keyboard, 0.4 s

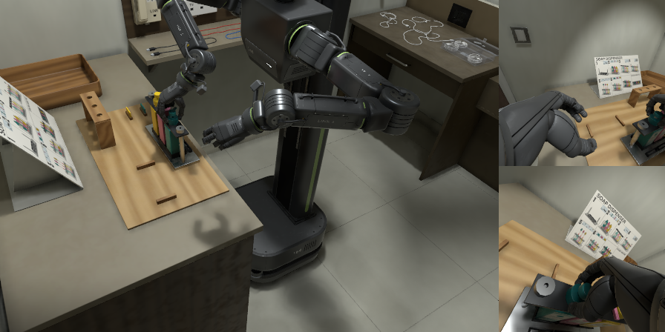R -206 737 1048, 0 100 0, -98 0 -19, 25, tips 12 18 104, 20 56 106, 6 57 105, -8 34 51, -17 33 46. L -56 638 836, -34 76 56, 85 0 52, 36, tips 12 -15 104, 20 -63 106, 5 -63 106, -9 -34 56, -18 -33 50. Base. Camera 1698, 3 66 75, 100 -4 0

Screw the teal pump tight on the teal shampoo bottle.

R> e18 x14 thumb 1 -2 2 index 0 1 0 middle 0 2 1 ring -1 1 -4 little 0 1 -2
